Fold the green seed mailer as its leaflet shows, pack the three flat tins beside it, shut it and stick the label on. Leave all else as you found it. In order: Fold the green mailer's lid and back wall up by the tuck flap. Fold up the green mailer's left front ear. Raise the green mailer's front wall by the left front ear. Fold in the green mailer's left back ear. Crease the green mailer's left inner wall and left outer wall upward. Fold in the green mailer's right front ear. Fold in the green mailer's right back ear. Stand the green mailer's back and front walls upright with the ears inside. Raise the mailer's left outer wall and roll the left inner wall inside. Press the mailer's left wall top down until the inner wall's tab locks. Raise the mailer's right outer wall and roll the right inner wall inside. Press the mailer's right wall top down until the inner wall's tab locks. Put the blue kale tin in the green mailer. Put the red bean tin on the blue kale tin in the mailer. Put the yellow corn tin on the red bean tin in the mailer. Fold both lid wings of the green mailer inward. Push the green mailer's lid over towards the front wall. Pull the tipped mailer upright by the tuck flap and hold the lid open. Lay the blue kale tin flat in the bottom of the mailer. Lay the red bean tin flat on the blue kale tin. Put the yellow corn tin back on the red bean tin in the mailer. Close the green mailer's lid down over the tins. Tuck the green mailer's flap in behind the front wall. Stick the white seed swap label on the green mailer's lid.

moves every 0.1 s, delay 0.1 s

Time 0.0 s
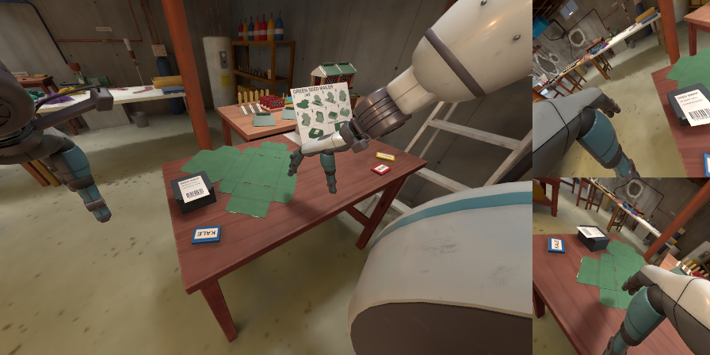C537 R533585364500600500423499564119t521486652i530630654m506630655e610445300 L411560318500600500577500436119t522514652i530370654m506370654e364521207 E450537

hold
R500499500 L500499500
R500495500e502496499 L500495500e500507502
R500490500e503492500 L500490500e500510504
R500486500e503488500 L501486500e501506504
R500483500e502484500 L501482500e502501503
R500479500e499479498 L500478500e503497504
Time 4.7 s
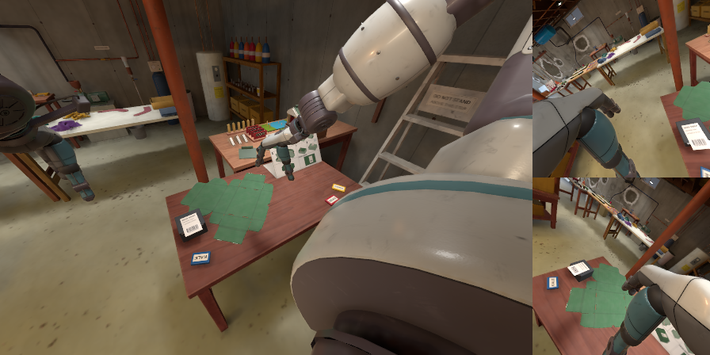C539 R501593385500600501421499561119t521486652i530630654m506630655e591457330 L381568334501600500580500440119t522514652i530370654m506370654e359559220 E447539

E406570
E427554
hold
hold
hold
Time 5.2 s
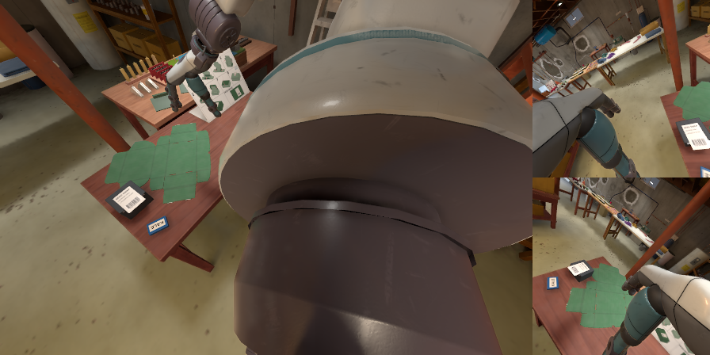C556 R438587377499600500403499523119t521486652i530630654m506630655e543452363 L349563281500600500597500477119t522514652i530370654m506370654e375554169 E423557

hold
hold
hold
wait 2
B501498500
B501495499
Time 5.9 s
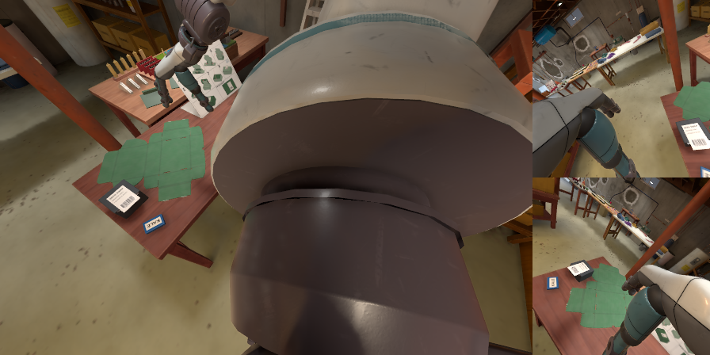C557 R435587376499600500402499521119t521486652i530630654m506630655e540452365 L348563278500600500598500479119t522514652i530370654m506370654e377554166 E422558

B502492499
B502489499
B503486499
B503484498
B504482498
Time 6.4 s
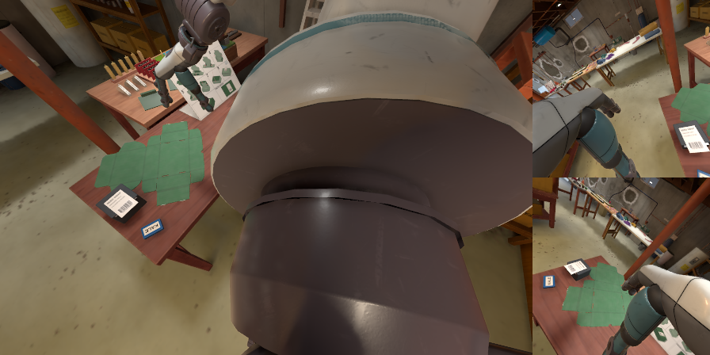C557 R435587376499600500402499521119t521486652i530630654m506630655e540452364 L348563278500600500598500479119t522514652i530370654m506370654e377554165 E422558

B505479497
B505477497
B505475497
B506473497
B506470497
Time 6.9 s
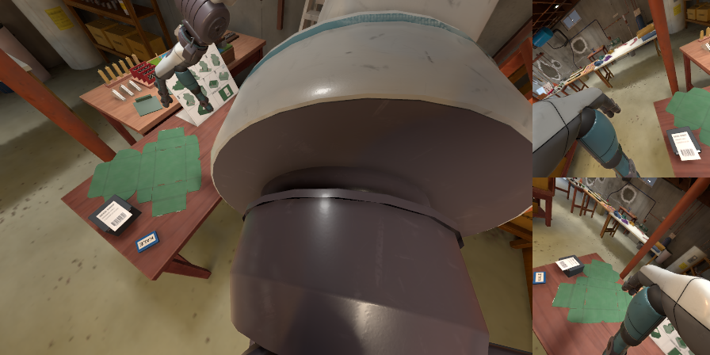C557 R435587376499600500402499521119t521486652i530630654m506630655e540452363 L348563278500600500598500479119t522514652i530370654m506370654e377554165 E422558

B507469497
B507467496
B507466496
B508464496
B508463496
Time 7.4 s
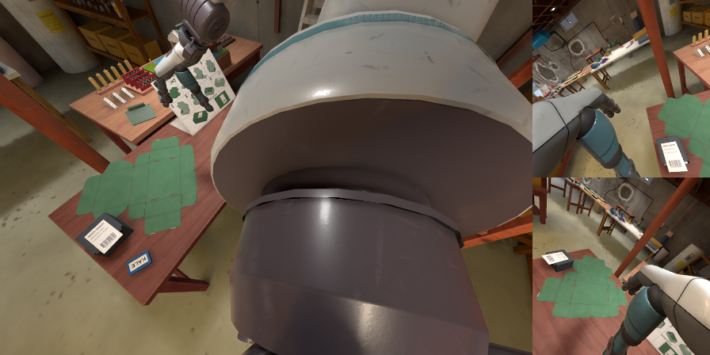C557 R435587376499600500402499521119t521486652i530630654m506630655e540452365 L348563278500600500598500479119t522514652i530370654m506370654e377554166 E422558

B508461495
B508461495
B509460495
B509460495
B509459495
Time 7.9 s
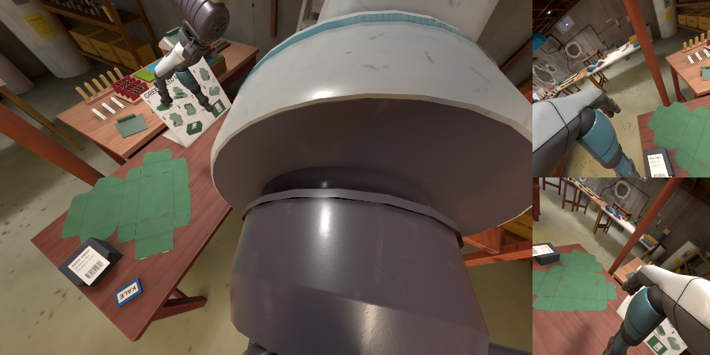C557 R435587376499600500402499521119t521486652i530630654m506630655e540452362 L348562278500600500598500479119t522514652i530370654m506370654e377554164 E422558

B509459496
B509459496
B508459495
L500500500 B508459495
B508460495
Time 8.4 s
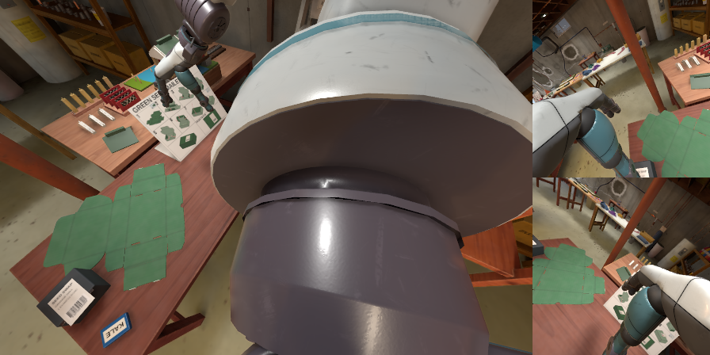C557 R435587376499600500402499521119t521486652i530630654m506630655e540451362 L348563278500600500598500479119t522514652i530370654m506370654e377554164 E422558

B509461496
B509462496
B508462496
B507464495
R501500500 B507465496
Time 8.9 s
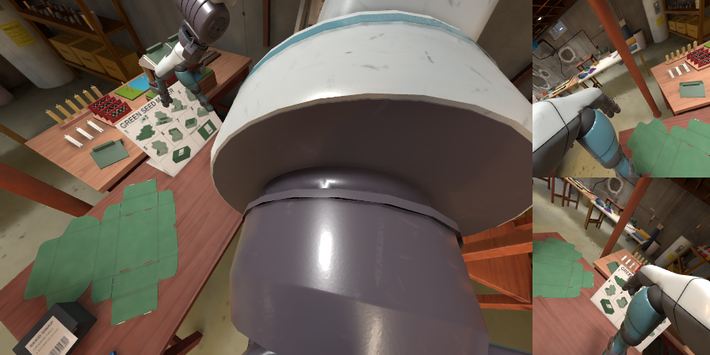C557 R435587376499600500402499521119t521486652i530630654m506630655e540452363 L348563278500600500598500479119t522514652i530370654m506370654e377554164 E422558

B507467496
B507468496
B507470496
B506473497
B505475497
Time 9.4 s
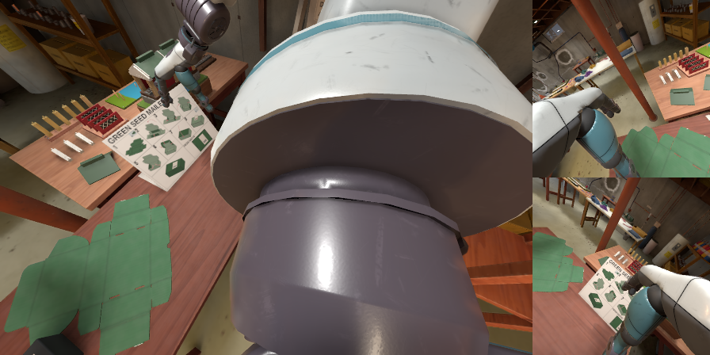C557 R435587376499600500402499521119t521486652i530630654m506630655e541452364 L348563278500600500598500479119t522514652i530370654m506370654e377554166 E422558

B505477497
B505479498
B504481498
B503484498
B503486498
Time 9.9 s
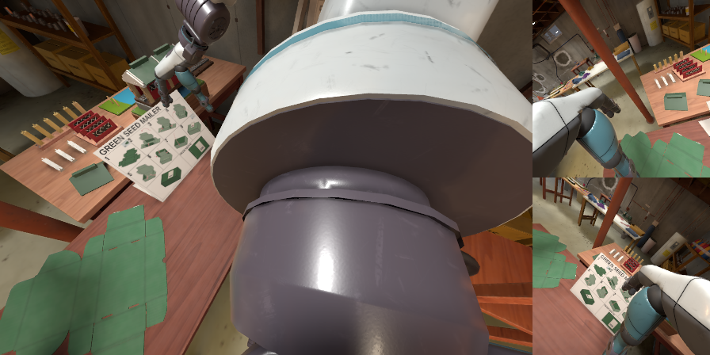C557 R435587376499600500402499521119t521486652i530630654m506630655e540452363 L348563278500600500598500479119t522514652i530370654m506370654e377554165 E422558

B503489499
B502492499
B501495500
B500497500
hold
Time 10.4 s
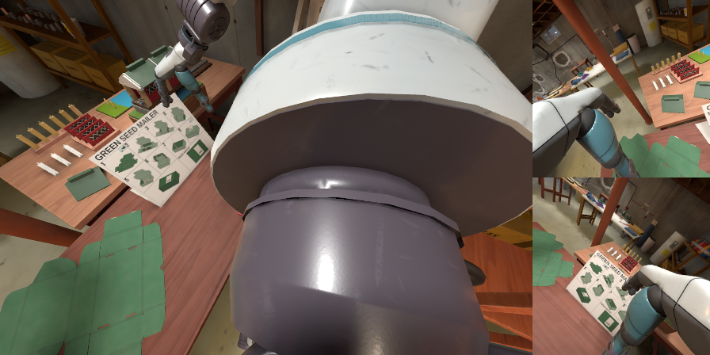C557 R435587376499600500402499521119t521486652i530630654m506630655e540452364 L348563278500600500598500479119t522514652i530370654m506370654e377554166 E422558

hold
hold
hold
hold
E502500
E516500
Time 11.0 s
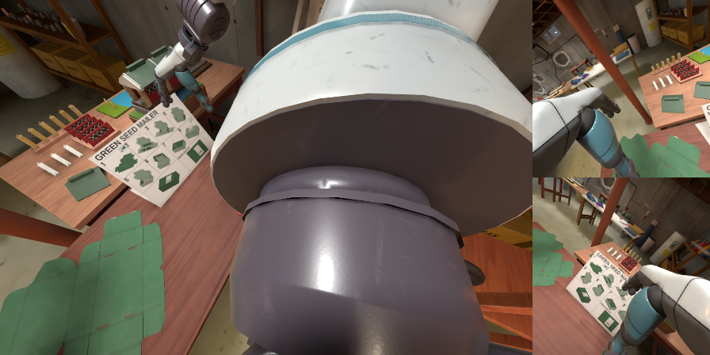C557 R435587376499600500402499521119t521486652i530630654m506630655e540452365 L348563278500600500598500479119t522514652i530370654m506370654e377554166 E422558

E542498
E574497
E606495
E632494
E650492
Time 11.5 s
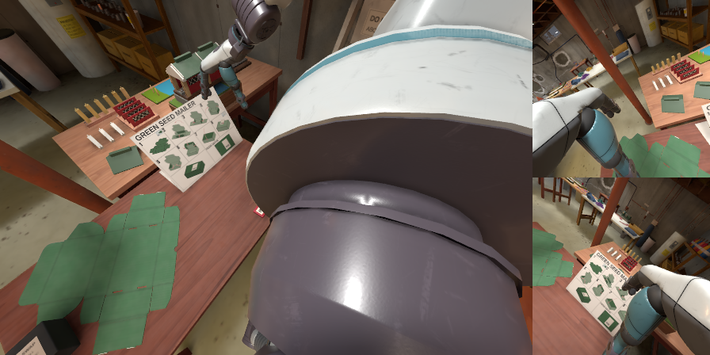C557 R472587387499600501411499545119t521486652i530630654m506630655e571452350 L364563314500600500589500455119t522514652i530370654m506370654e363554199 E437557

E659492
E658492
E648493
E628494
E600495
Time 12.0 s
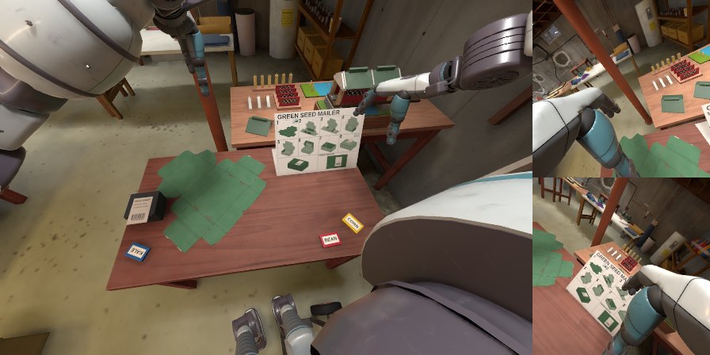C554 R590588357500600501471499596119t521486652i530630654m506630655e631452260 L463563386500600500529500404119t522514652i530370654m506370654e379555307 E483555

E565497
hold
hold
hold
hold
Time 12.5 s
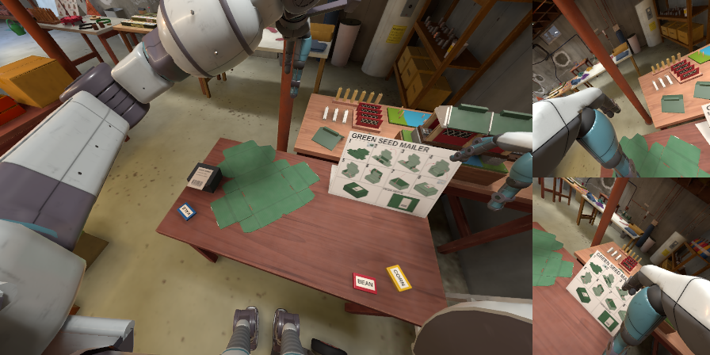C553 R628588316500600501507499600119t521486652i530630654m506630655e632453211 L519564389500600500493500400119t522514652i530370654m506370654e412555344 E504554

hold
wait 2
E490504
E465513
E431526
E400538
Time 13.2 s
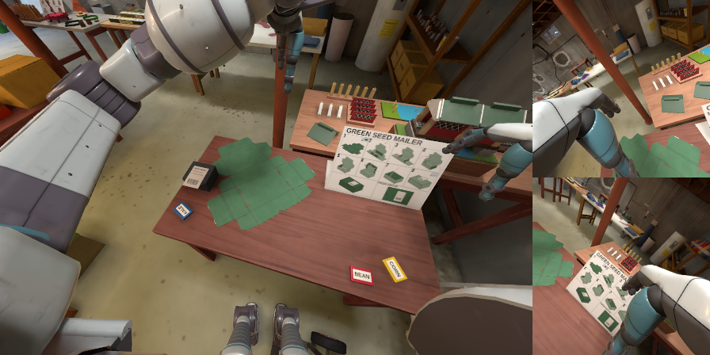C555 R622588326500600501500499600119t521486652i530630654m506630655e633452221 L508563390500600500500500400119t522514652i530370654m506370654e405554339 E500556

E383544
E386543
E408534
E443521
hold
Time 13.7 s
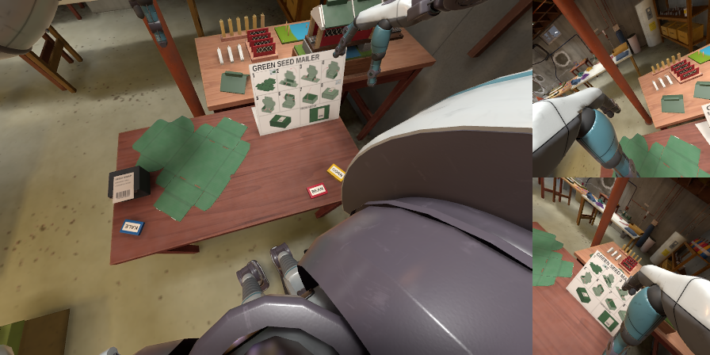C567 R556585380500600501448499585119t521486652i530630654m506630655e621449296 L425560376500600500552500415119t522514652i530370654m506370654e364552278 E468567

hold
hold
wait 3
E504499
E521492
E551479
